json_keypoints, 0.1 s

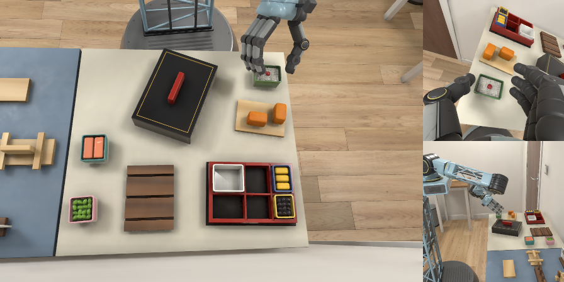R 556 185 79, 73 -16 -67, 1 -97 25, 78, tips 0 -52 176, 30 50 178, 0 50 178, -30 50 178. Camera 939 -83 703, -31 12 -94, 16 98 7
{"arm": {"points": [469.0, 204.7, 159.3, 555.5, 232.7, 66.9, 556.7, 137.7, 91.2], "thumb": [0.0, -51.7, 175.6], "index": [30.3, 50.1, 177.7], "middle": [0.0, 49.6, 177.5], "ring": [-30.3, 50.0, 177.6]}}

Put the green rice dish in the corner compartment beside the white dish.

{"arm": {"points": [468.6, 205.5, 145.4, 556.1, 233.1, 53.7, 556.2, 137.3, 78.3], "thumb": [0.0, -52.8, 175.6], "index": [30.3, 50.4, 177.7], "middle": [0.0, 49.9, 177.6], "ring": [-30.3, 50.3, 177.6]}}
